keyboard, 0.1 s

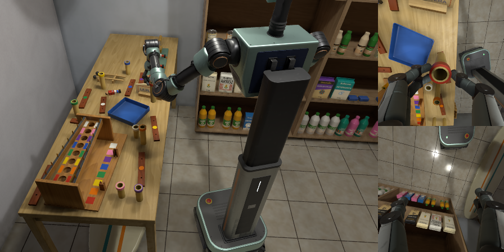R 466 1013 1663, 0 100 -1, -97 0 -25, 126, tips 0 -75 146, 12 74 147, -12 74 147. L -160 992 1454, 0 100 0, 99 0 -13, 34, tips 0 26 145, 12 -26 146, -12 -25 147. Base. Camera 1260, 4 67 74, 100 -5 0

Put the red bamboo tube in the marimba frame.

L> x15 B -12 15 1.6
